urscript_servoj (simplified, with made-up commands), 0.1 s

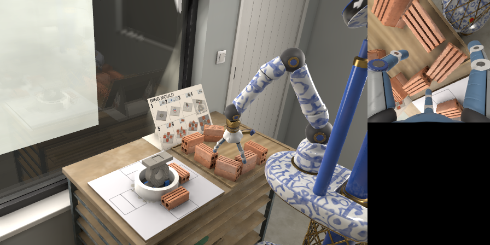R joints -28 25 8 124 -33 43 -43, 386 130 143, 9 -33 -94, -25 91 -34, 139, tips 0 -54 147, 77 44 144, -77 44 143. Torso joints 588. Base. Camera -385 1295 984, 62 -64 -46, -69 -72 7
servoj([-0.4964, 0.4379, 0.1333, 2.1679, -0.5756, 0.7587, -0.7491])
rq_move(6)
set_thumb([0.000, -0.054, 0.147])
set_index([0.077, 0.044, 0.144])
set_middle([-0.077, 0.044, 0.143])
set_torso([0.588])
set_base([0.000, 0.000, 0.0000])

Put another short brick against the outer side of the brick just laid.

servoj([-0.5042, 0.4579, 0.1280, 2.1674, -0.5861, 0.7438, -0.7326])
rq_move(5)
